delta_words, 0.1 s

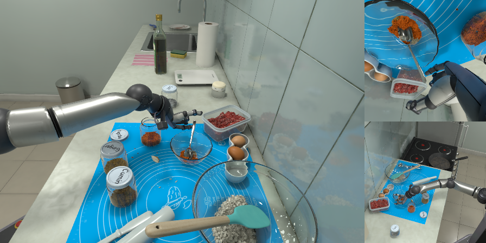R 52 385 542, 97 11 21, -19 90 39, 48, tips 13 -1 104, 13 80 104, 5 37 62, -8 34 55. Camera 472, 2 59 81, 100 -3 0

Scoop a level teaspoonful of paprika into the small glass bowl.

R left 7 down 5 away 2 tipaway 1 cw 12 open 1t500499501i500500500m500500500r500500500
